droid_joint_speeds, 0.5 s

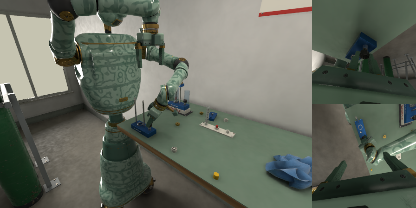R joints 127 8 -100 86 -91 107 -139, 411 15 384, 0 0 -100, 0 100 0, 110. L joints 79 16 -100 81 -100 90 60, 384 16 71, -43 -19 -88, 43 -90 -1, 27. Torso joints 401. Base. Camera 925 -401 467, -70 60 -39, 65 76 -1

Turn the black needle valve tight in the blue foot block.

[0.00, -0.01, 0.00, -0.01, 0.00, 0.00, 0.00, 0.00, 0.23, -0.50, -0.42, -0.40, -0.02, 0.44, -1.55, 0.83, 0.000, 0.000, 0.000, 0.000]
